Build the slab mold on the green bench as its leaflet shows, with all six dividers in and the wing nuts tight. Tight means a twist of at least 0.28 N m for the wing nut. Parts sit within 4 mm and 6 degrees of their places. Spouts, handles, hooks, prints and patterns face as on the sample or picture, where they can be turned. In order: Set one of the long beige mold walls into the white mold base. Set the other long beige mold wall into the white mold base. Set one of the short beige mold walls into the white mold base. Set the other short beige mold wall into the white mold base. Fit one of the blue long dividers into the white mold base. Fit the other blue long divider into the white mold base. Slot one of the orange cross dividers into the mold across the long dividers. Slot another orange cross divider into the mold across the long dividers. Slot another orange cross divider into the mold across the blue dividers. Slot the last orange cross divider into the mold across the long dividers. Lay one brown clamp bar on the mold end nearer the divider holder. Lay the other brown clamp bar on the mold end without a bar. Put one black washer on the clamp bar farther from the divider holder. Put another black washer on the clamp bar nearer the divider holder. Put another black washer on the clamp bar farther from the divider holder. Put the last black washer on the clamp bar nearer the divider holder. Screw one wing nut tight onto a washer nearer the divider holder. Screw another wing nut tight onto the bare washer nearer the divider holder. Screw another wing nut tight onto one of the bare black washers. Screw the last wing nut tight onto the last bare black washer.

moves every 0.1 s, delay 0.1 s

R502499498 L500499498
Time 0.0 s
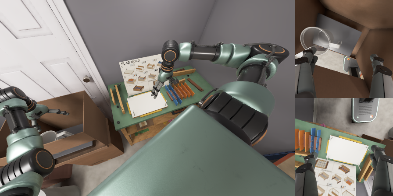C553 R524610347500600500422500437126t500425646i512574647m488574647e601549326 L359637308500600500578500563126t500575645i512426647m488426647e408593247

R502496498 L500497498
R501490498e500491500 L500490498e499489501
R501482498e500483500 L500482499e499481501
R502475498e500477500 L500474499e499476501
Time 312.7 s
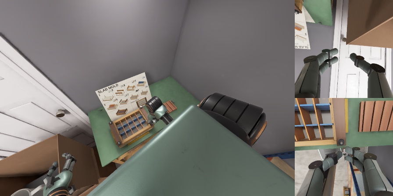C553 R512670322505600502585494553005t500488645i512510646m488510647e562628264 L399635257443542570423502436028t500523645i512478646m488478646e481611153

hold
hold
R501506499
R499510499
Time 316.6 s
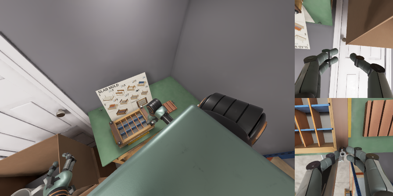C553 R511680325501600500584499554018t500480646i512515647m488515647e564627266 L399635257443542570423502436028t500523645i512478646m488478646e481611153

R504499522500486500500
R511499519500486500500t500499500
R517500510500486500500t500503500
R519500501500486500500t500506500
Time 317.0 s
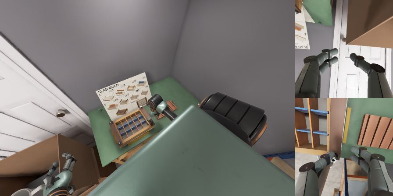C553 R513680333500600500573500569039t500469646i512524647m488524647e567626275 L399635257443542570423502436028t500523645i512478646m488478646e481611153

R517500491500485500500t500507500
R513500483500485500500
R504500479500485500500t500504499
R494500478500485500500
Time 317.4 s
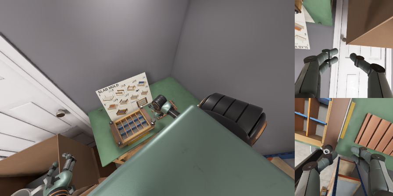C553 R518680330500600500557500582031t500477645i512525647m488525647e575623276 L399635257443542570423502436028t500523645i512478646m488478646e481611153

R482500483500486500500
R476500489500486499500t500496501
R474500500500485500500t500495502
R476500511500485500500t500494502
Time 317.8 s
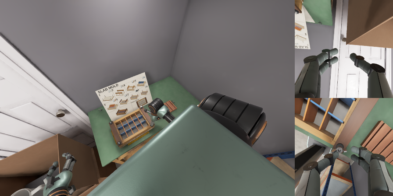C553 R512680325500600500539500592030t500478644i512525647m488525647e567626268 L399635257443542570423502436028t500523645i512478646m488478646e480611154

R483500520500486500500t500495501
R492499523500486500500
R504499520500486500500
R513500515500486500500t500503499
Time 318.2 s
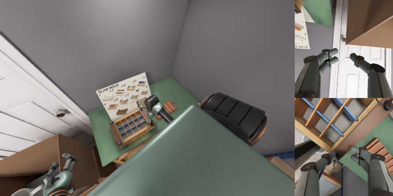C553 R507680332500600500519500598038t500470646i512525647m488525647e560628273 L399635257443542570423502436028t500523645i512478646m488478646e481611153

R518500506500486500500t500504499
R520500497500485500500t500505499
R516500487500485500500t500505499
R510500479500486500500
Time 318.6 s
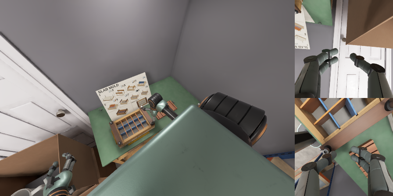C553 R513680334500600500499500600033t500475645i512525647m488525647e567626278 L399635257443542570423502436028t500523645i512478646m488478646e481611153

R499500476500486500500
R490500476500485500500t500497501
R480500482500485500500t500496501
R475500490500486500500t500495501
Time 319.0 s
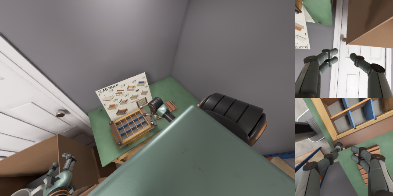C553 R511680326500600500479500598030t500477645i512525647m488525647e567626270 L399635257443542570423502436028t500523645i512478646m488478646e480611153

R474500502500486500500
R478500511500486500500t500498501
R487499518500486500500
R496499520500486500500
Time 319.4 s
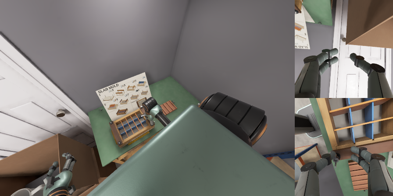C553 R503681328500600500459500591037t500470646i512525647m488525647e555629268 L399635257443542570423502436028t500523645i512478646m488478646e481611154

R507499518500486500500t500503499
R515500513500486500500t500505499
R520500503500485500500
R521500493500485500500t500503499
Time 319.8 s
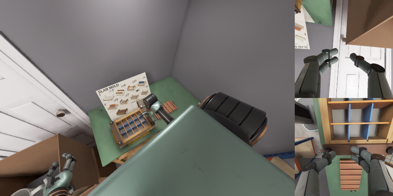C553 R506681334500600500442500582034t500473646i512525647m488525647e557629275 L399635257443542570423502436028t500523645i512478646m488478646e481611153

R516500483500485500500
R509500476500486500500
R498500474500486500500t500496501
R488500475500485500500
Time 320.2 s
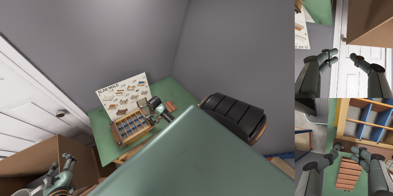C553 R510681327500600500426500568030t500477644i512525647m488525647e564627271 L399635257443542570423502436028t500523645i512478646m488478646e480611153

R480500483500486500500t500496501
R476500491500486500500t500497501
R477500503500486500500
R482499512500486500500t500501500
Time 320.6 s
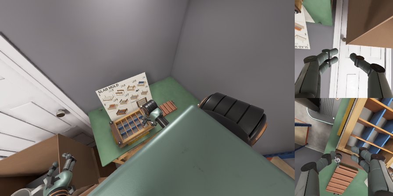C553 R502681323500600500414500551037t500471646i512525647m488525647e554629262 L399635257443542570423502436028t500523645i512478646m488478646e481611154

R492499518500486500500t500503499
R501500519500486500500t500505499
R511500515500485500500t500505499
R518500509500485500500t500504499
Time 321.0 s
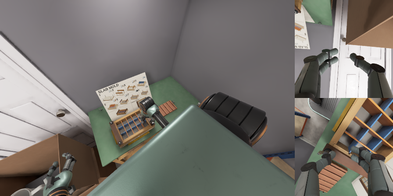C553 R500681329500600500406500533035t500473646i512525647m488525647e550630268 L399635257443542570423502436028t500523645i512478646m488478646e481611153

R522500499500486500500t500501500
R522500489500487500500
R516500481500491500500t500497501
R509501479t500495501
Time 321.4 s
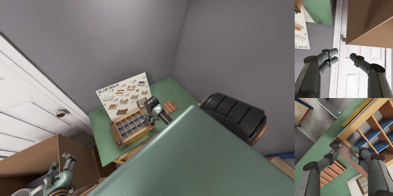C553 R507681328500600500401500514029t500478644i512525647m488525647e559628269 L399635257443542570423502436028t500523645i512478646m488478646e481611153

R505501485t500495501
R504501495t500496501
R504501502t500497501
R504501504
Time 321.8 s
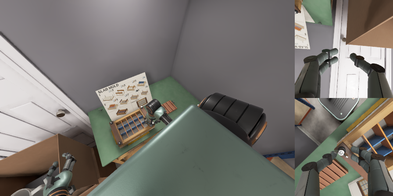C553 R509681324500600500401500513034t500474646i512525647m488525647e562628265 L399635257443542570423502436028t500523645i512478646m488478646e481611153

R503500503t500500499
Rt500501500
hold
Rt500501500
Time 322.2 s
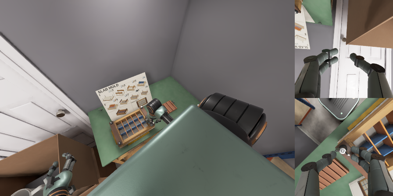C553 R510682325500600500401500513035t500473646i512525647m488525647e563627267 L399635257443542570423502436028t500523645i512478646m488478646e481611153

Rt500504500i500496500m500496500
R501499499500502500500t500506500i500495500m500495500
R502499499500504500500i500495500m500495500
R502499498500505500500t500505500i500495500m500495500
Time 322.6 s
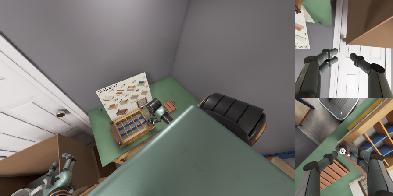C553 R510681325500600500401500515027t500477646i512521647m488521647e564627267 L399635257443542570423502436028t500523645i512478646m488478646e481611153

R501499498500506500500t500501500i500499500m500499500
R501499499500512500500t500505498i500497499m500497499
R501500499500521500500t500503500i500497500m500497500
R502500499500533500500t500505499i500497499m500497499
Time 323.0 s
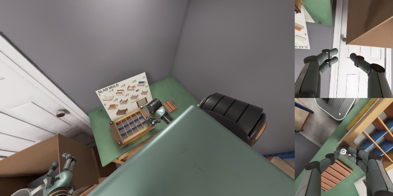C553 R511681325500600500404500528020t500482645i512518646m488518646e564627267 L399635257443542570423502436028t500523645i512478646m488478646e481611153

R502500498500541500500t500507497i500494498m500494498
R502500498500545500500t500511496i500492497m500492497
R501499498500547501500t500506498i500495499m500496499
R501499498501547501500t500502500i500498500m500500501
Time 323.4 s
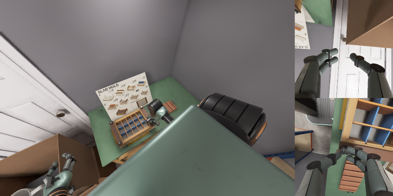C553 R511681324500600500435500576009t500487644i512514645m488512644e565627267 L399635257443542570423502436028t500523645i512478646m488478646e480611153

R500499498501547500500t500502500m500501501
R500499498500547500500t500501500i500499500m500502501
R500499498500548500500
R500500498500547500500
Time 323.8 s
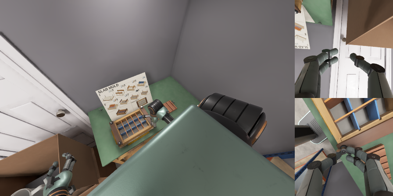C553 R512681324500600500495500600010t500486644i512514646m488512645e566627266 L399635257443542570423502436028t500523645i512478646m488478646e481611153

R499500497500548500500
R499500498500547500500t500501500
R498500498500547500500
R498500498500548500500t500499500i500500501m500501500
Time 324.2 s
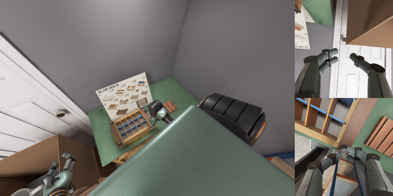C553 R512681323500600500558500582011t500486645i512514646m488513645e565627265 L399635257443542570423502436028t500523645i512478646m488478646e481611153

R498499498500548500500m500501501
R498500499500547500500m500502501
R498500499500545500500t500499501i500501500
R498500499500535500500
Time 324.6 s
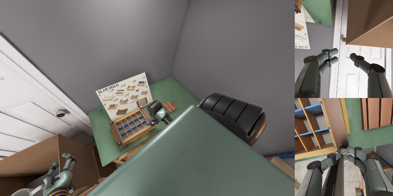C553 R511681322500600500596500529012t500485644i512514646m488514646e565627264 L399635257443542570423502436028t500523645i512478646m488478646e481611153

R498500500500525500500t500499501
R500500500500500500500
hold
hold
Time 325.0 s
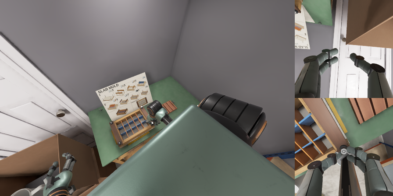C553 R511681322500600500599500511012t500486645i512515646m488515646e564627264 L399635257443542570423502436028t500523645i512478646m488478646e481611153

hold
hold
R500499500500500500500 L498500500i500499500m500499500
R500499500500496500500t500498500i500501500m500501500 L489499501497500497500
R500498500500492500500t500495500i500504500m500504500 L477499503494500494500
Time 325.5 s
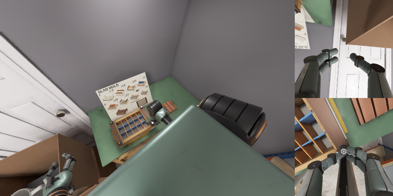C553 R510681322500600500599500512013t500485645i512515646m488515646e564627264 L398635257443543570423502436028t500523645i512478646m488478646e480612153

R499491499500493500500t500492500i500507500m500507500 L466498504492500492500
R499484499t500492500i500507500m500507500 L461499503491500491500
R499481497i500505500 L459499503490500490500
R500482484500504500500 L455498504488500489500
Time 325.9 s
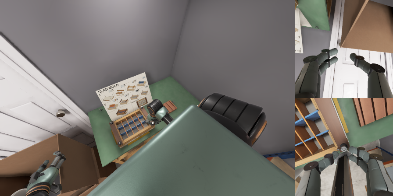C553 R511677322500600500598500520027t500477645i512521646m488521646e565627264 L385635259449557565423504436029t500523645i512477646m488477646e447614148

R502485471500507500500 L449497505486500488500
R502496470500506500500 L445497505486500487500
R502506479500504500500 L443497504486500486500
R502507489 L442497506485500486500
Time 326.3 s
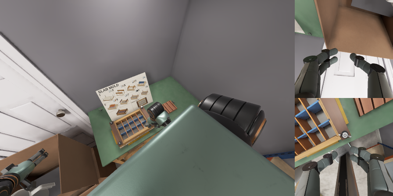C553 R511673312500600500599500513030t500476645i512523646m488523646e563626254 L364635261461576552424505435029t500523645i512477646m488477646e411606153

R501503498 L444497508486500486500
L446497509486500486500
L450497507487500488500
L461497505489500491500
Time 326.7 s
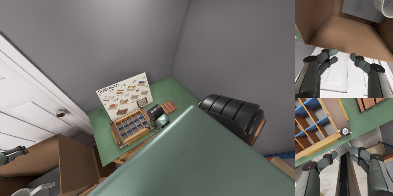C553 R511675310500600500599500512030t500476645i512523646m488523646e562625249 L341635263478591535425507434029t500523645i512477646m488477646e398608177

L473498503492500493500
L486499500
hold
hold
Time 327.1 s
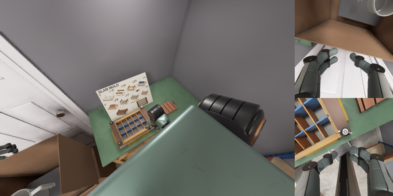C553 R511675310500600500599500512030t500476645i512523646m488523646e562625249 L331635263487596527425508434029t500523645i512477646m488477646e393604195

L502498500
R501500500
hold
R501500500
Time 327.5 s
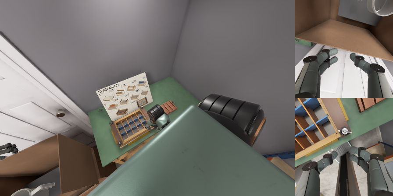C553 R511675310500600500599500512030t500476645i512523646m488523646e562625250 L331635264486595527425507434029t500523645i512477646m488477646e392605195

R502500500 L502499501
hold
R502500500
hold
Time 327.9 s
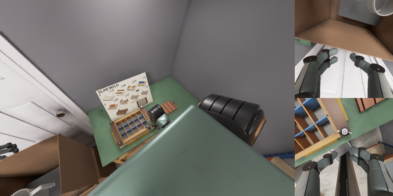C553 R511675310500600500599500512030t500476645i512523646m488523646e563625250 L331635264486595527426507434029t500523645i512477646m488477646e393605196

L501498500
B500500498
B500500491
B499500478
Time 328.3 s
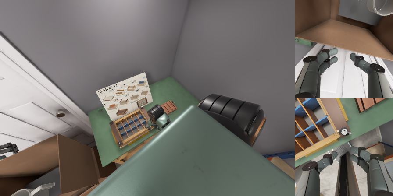C553 R511675311500600500599500512030t500476645i512523646m488523646e563625250 L331635264486595527426507434029t500523645i512477646m488477646e393605196

B498500463
B497500448
B496500437
B496500430
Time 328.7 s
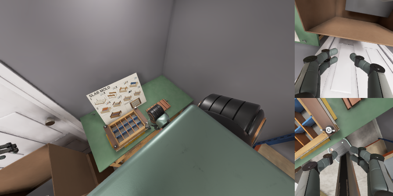C553 R512675311500600500599500512030t500476645i512523646m488523646e562625251 L331635264486595527426508434029t500523645i512477646m488477646e393605193

B496500424
B496500421
B496499422
B496499424
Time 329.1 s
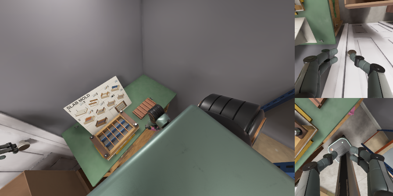C553 R511675310500600500599500512030t500476645i512523646m488523646e562625252 L331635264486595526426507434029t500523645i512477646m488477646e393605193

B497500432
B497500442
B498500452
B498500465
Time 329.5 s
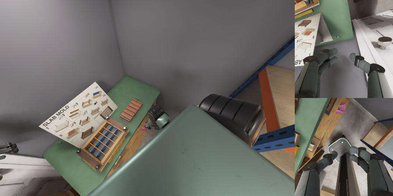C553 R511675310500600500599500512030t500476645i512523646m488523646e562625251 L331635264486595526426507434029t500523645i512477646m488477646e393605194

B499500480
hold
hold
hold
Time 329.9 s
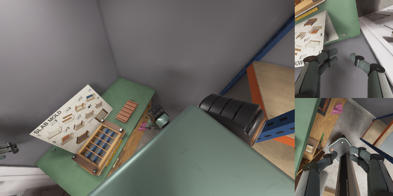C553 R511675310500600500599500512030t500476645i512523646m488523646e563625250 L331635264486595526426507434029t500523645i512477646m488477646e392605196

hold
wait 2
R501501500 L502500500
R501506500e500507501 L501505500e500507501
R501514500e500515501 L501514499e500515501
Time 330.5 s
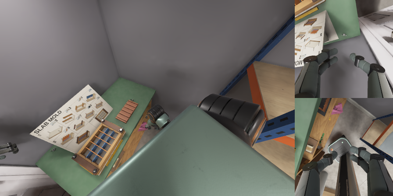C553 R511675311500600500599500512030t500476645i512523646m488523646e563625250 L331635264486595527426507434029t500523645i512477646m488477646e393605196

R501522499e500521500 L501521499e500522501
R501526499e500522500 L501525500e501523500
R501526500e500522500 L502525500e501523501
R501522500e500522501 L502523499e501523501
